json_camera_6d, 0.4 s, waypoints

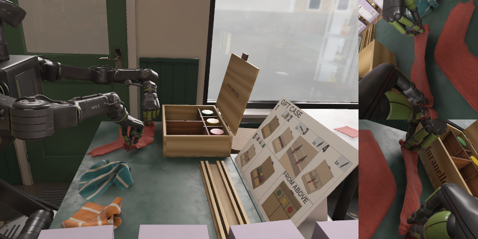R -193 91 1073, -5 92 39, 66 -26 71, 0, tips 14 37 125, 24 47 125, 5 50 126, -10 43 56, -22 42 51. L -149 16 1254, -4 92 38, -13 -39 91, 0, tips 14 -37 125, 22 -49 125, 7 -50 126, -10 -42 56, -22 -42 51. Base. Camera 1347, 4 -92 -38
{"right": {"position": [-0.193, 0.091, 1.073], "rotation": [-0.753, -0.285, 0.593, 0.656, -0.263, 0.707], "gripper": 0.000, "thumb": [0.014, 0.037, 0.125], "index": [0.024, 0.047, 0.125], "middle": [0.005, 0.050, 0.126], "ring": [-0.010, 0.043, 0.056], "little": [-0.022, 0.042, 0.051]}, "left": {"position": [-0.149, 0.016, 1.254], "rotation": [-0.990, 0.019, -0.138, -0.135, -0.386, 0.913], "gripper": 0.000, "thumb": [0.014, -0.037, 0.125], "index": [0.022, -0.049, 0.125], "middle": [0.007, -0.050, 0.126], "ring": [-0.010, -0.042, 0.056], "little": [-0.022, -0.042, 0.051]}, "base": [0.000, 0.000, 0.000]}

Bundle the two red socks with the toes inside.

{"right": {"position": [-0.200, 0.062, 1.061], "rotation": [-0.751, -0.286, 0.595, 0.659, -0.264, 0.704], "gripper": 0.000, "thumb": [0.018, 0.069, 0.111], "index": [0.019, 0.035, 0.119], "middle": [0.005, 0.035, 0.117], "ring": [-0.010, 0.043, 0.056], "little": [-0.021, 0.041, 0.051]}, "left": {"position": [-0.156, -0.015, 1.242], "rotation": [-0.990, 0.023, -0.142, -0.140, -0.385, 0.912], "gripper": 0.000, "thumb": [0.018, -0.070, 0.111], "index": [0.019, -0.036, 0.119], "middle": [0.005, -0.035, 0.117], "ring": [-0.010, -0.043, 0.056], "little": [-0.021, -0.042, 0.051]}, "base": [0.000, 0.000, 0.000]}
